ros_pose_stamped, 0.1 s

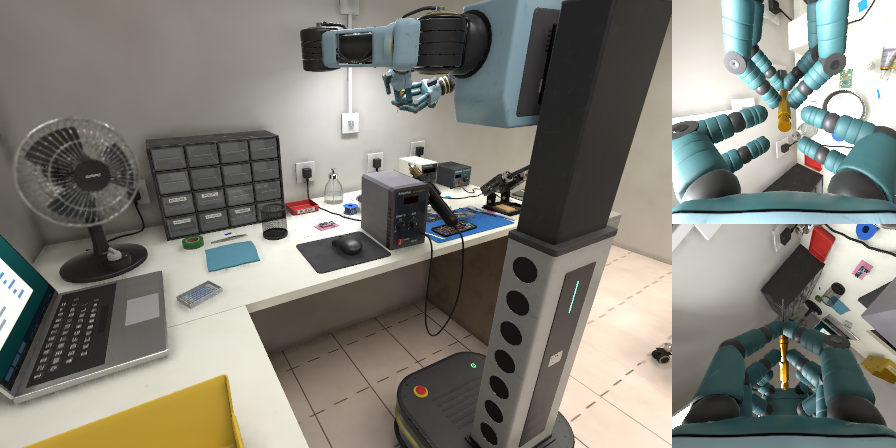R 533 -38 1139, 37 86 -35, -74 5 -67, 0, tips 19 -6 129, 19 5 129, -19 10 130, -19 -10 131. L 523 -2 1153, 62 -33 -71, -74 4 -67, 28, tips 19 22 109, 19 -22 109, -19 -22 109, -19 22 109. Base. Camera -493 739 1214, 83 -41 -39, -45 -89 -2
right_pose: {position: {x: 0.5330, y: -0.0376, z: 1.1388}, orientation: {x: -0.682, y: 0.459, z: 0.104, w: 0.560}}
right_gripper: {position: 0.0000}
right_thumb: {thumb_x: 0.0187, thumb_y: -0.0062, thumb_z: 0.1294}
right_index: {index_x: 0.0186, index_y: 0.0046, index_z: 0.1291}
right_middle: {middle_x: -0.0186, middle_y: 0.0101, middle_z: 0.1304}
right_ring: {ring_x: -0.0186, ring_y: -0.0101, ring_z: 0.1305}
left_pose: {position: {x: 0.5227, y: -0.0018, z: 1.1527}, orientation: {x: -0.593, y: 0.708, z: -0.355, w: 0.143}}
left_gripper: {position: 0.0280}
left_thumb: {thumb_x: 0.0185, thumb_y: 0.0222, thumb_z: 0.1091}
left_index: {index_x: 0.0186, index_y: -0.0220, index_z: 0.1090}
left_middle: {middle_x: -0.0186, middle_y: -0.0221, middle_z: 0.1092}
left_ring: {ring_x: -0.0186, ring_y: 0.0221, ring_z: 0.1092}
base: {forward: 0.0000, left: 0.0000, turn_left: 0.000}

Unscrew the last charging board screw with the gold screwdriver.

right_pose: {position: {x: 0.5331, y: -0.0377, z: 1.1388}, orientation: {x: -0.682, y: 0.459, z: 0.105, w: 0.560}}
right_thumb: {thumb_x: 0.0187, thumb_y: 0.0030, thumb_z: 0.1248}
right_index: {index_x: 0.0186, index_y: -0.0096, index_z: 0.1209}
right_middle: {middle_x: -0.0186, middle_y: -0.0078, middle_z: 0.1210}
right_ring: {ring_x: -0.0186, ring_y: 0.0079, ring_z: 0.1213}
left_pose: {position: {x: 0.5246, y: -0.0015, z: 1.1490}, orientation: {x: -0.593, y: 0.708, z: -0.355, w: 0.143}}
left_index: {index_x: 0.0186, index_y: -0.0218, index_z: 0.1089}
left_middle: {middle_x: -0.0186, middle_y: -0.0221, middle_z: 0.1091}
left_ring: {ring_x: -0.0186, ring_y: 0.0222, ring_z: 0.1091}
base: {forward: -0.0002, left: -0.0002, turn_left: 0.000}
